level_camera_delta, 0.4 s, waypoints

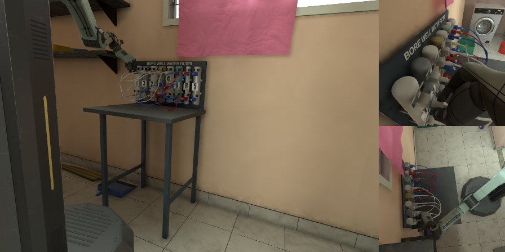R -429 -82 1553, 9 84 53, 89 17 -43, 3, tips 19 40 148, 21 71 151, 8 54 76, -13 52 68. Base. Camera 887, 1 20 98, 100 -5 0

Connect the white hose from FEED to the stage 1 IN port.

R494499484503497499506t500497500i500504499m500499503r500498503 B500500500
